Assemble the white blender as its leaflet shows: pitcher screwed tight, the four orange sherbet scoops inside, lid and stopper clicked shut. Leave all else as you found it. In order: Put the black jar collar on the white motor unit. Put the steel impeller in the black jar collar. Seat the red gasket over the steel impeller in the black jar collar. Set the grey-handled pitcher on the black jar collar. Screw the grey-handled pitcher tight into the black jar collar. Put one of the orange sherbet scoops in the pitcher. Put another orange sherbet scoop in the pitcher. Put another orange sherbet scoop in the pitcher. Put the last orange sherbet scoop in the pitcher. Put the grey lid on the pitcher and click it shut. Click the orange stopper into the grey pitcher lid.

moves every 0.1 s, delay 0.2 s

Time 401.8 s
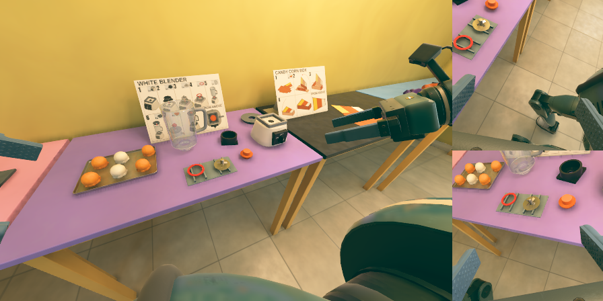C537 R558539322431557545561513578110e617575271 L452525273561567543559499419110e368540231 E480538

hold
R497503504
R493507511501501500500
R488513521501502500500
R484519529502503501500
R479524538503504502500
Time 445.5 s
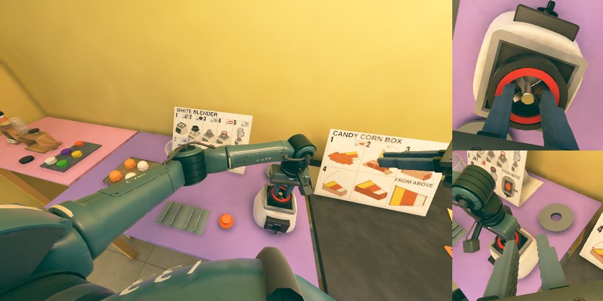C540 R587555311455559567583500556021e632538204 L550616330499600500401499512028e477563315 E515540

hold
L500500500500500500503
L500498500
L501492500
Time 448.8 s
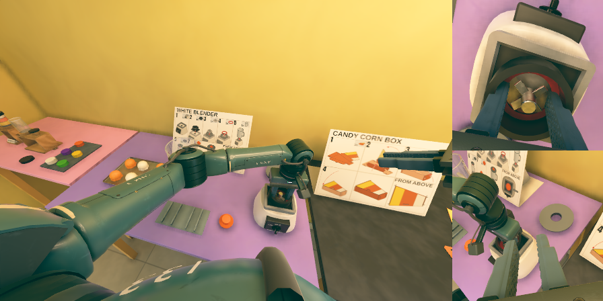C540 R588555311455559567583499556021e633538204 L551620330500600500401500512040e477565315 E515540

L500501501
hold
L501502501500500500500
hold
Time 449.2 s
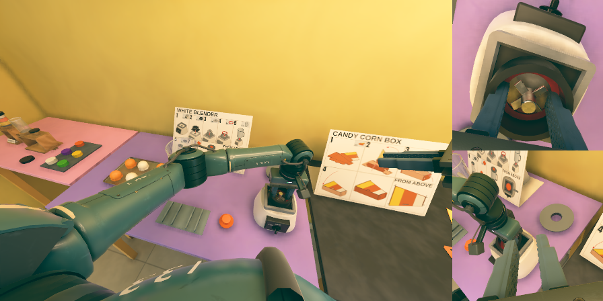C540 R587555311455559567583500556021e632538204 L550620330500600500401500512040e477564314 E515540

hold
hold
L499501499500500501497
hold
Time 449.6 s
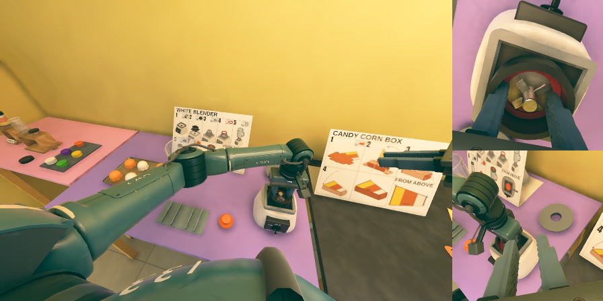C540 R587555311455559567583500556021e632538204 L550620330500600500401500512040e477565314 E515540

L499497499
L499489499
L498478501501500500500
L496471502504499500500
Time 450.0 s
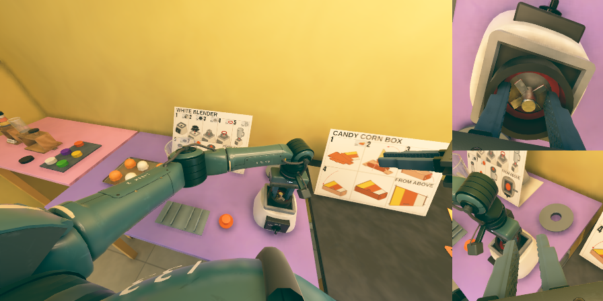C540 R587555311455559567583500556021e632538204 L550618330500600500401500512037e476564315 E515540

L489469506511499499500
L477471513521499498500
L464473519529498497500e459489516
L454475523534498497500e452490514
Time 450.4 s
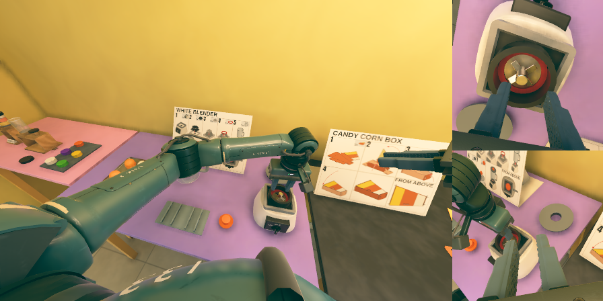C540 R587555311455559567583500556021e632538204 L545606332501599517401499511037e469558320 E515540

L448476526534498498500e449489511
L445477527531499498500e448479509
L444479527525499498500e447476505
L444482526519499499500e445479500
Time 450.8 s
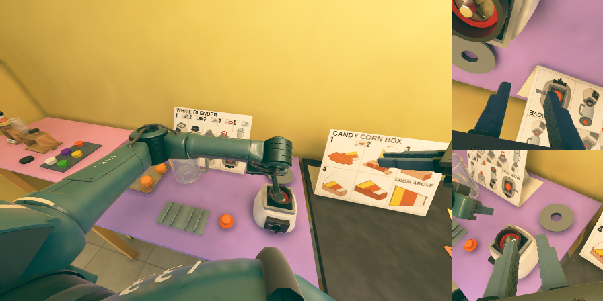C540 R587555311455559567583500556021e632538203 L524596343504579561400500508037e448552325 E515540

L444484526512498500500e446486494
L445485526
L445487527499498501500
L445489527493498501500
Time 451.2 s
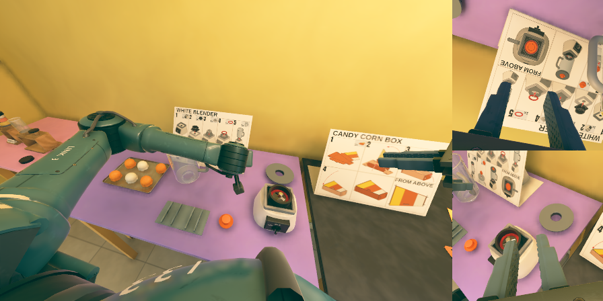C540 R587555311455559567583500556021e632538203 L500588354504566575400500506037e424545323 E515540

L446492526486498501500
L446493526479498501500
L447496525473497501500
L448498524467497500500
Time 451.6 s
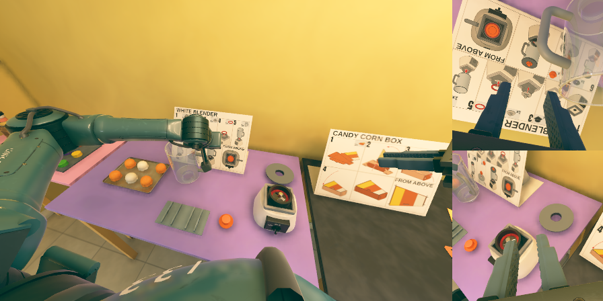C540 R587555311455559567583500556021e632538204 L477585366501579562400499503037e404539314 E515540

L454501520465497500500
L464504515467498500500
L476507509473498500500
L485508505481498499500
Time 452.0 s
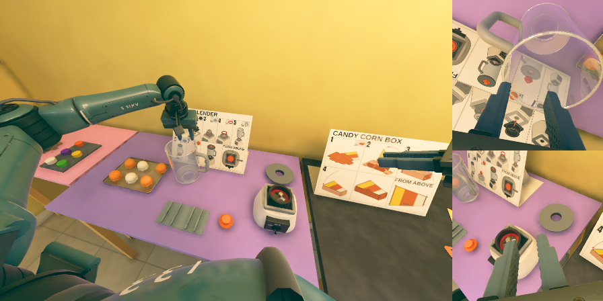C540 R587555311455559567583500556021e632538203 L458585375499598519400499499037e403536314 E515540

L491508503489499500500
hold
hold
hold
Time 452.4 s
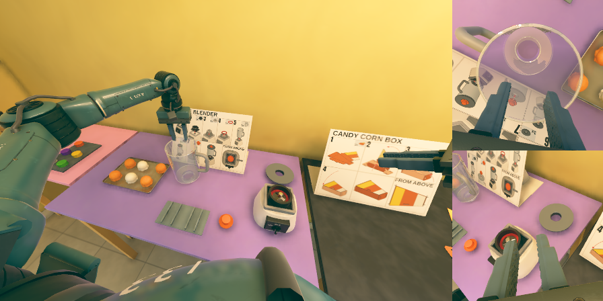C540 R587555311455559567583500556021e632538203 L453587376499600499400499498037e408537317 E515540

L499509499501499500476
L500519498
L500530498
L500535498
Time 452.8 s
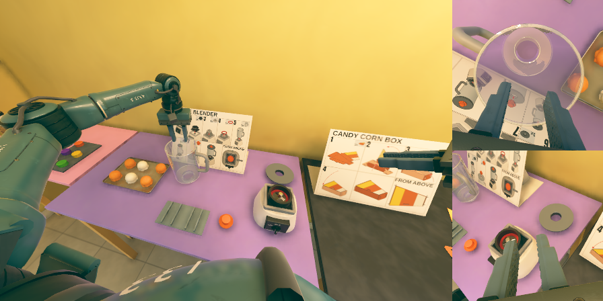C540 R587555311455559567583500556021e632538204 L453591376499600500400499497028e408539316 E515540

L500536499
L500533500
L500527500
L500520499
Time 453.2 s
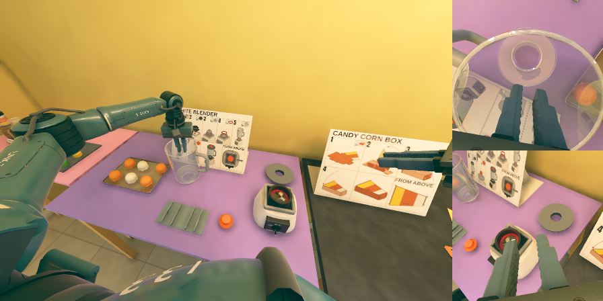C540 R587555311455559567583500556021e632538203 L453606376499600500400499497013e408544316 E515540

L500511500
hold
hold
hold
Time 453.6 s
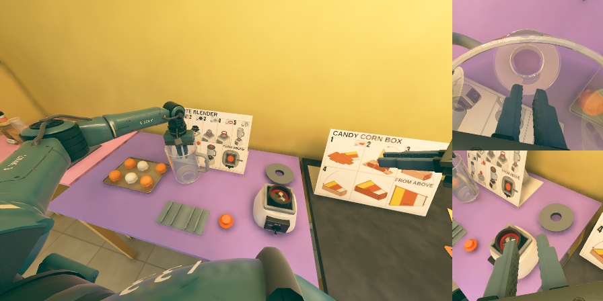C540 R587555311455559567583500556021e632538203 L453611376499600500400499497013e408547316 E515540

L500500500500500499540
L500501500500500500540
L500501500500500500540
L500500500500500500540
L500500500500500500540
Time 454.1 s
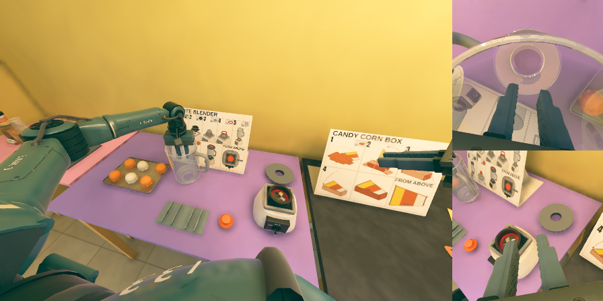C540 R587555311455559567583500556021e632538203 L453612376500600500400500497031e408547316 E515540

L500500500500500500540
L500500500500500500540
L500500500500500500540
L500500500500500500540
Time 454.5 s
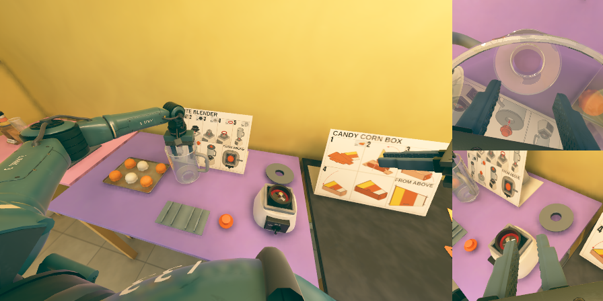C540 R587555311455559567583500556021e632538203 L453612376500600500400500497067e408547316 E515540

L500500500500500500534
hold
hold
hold
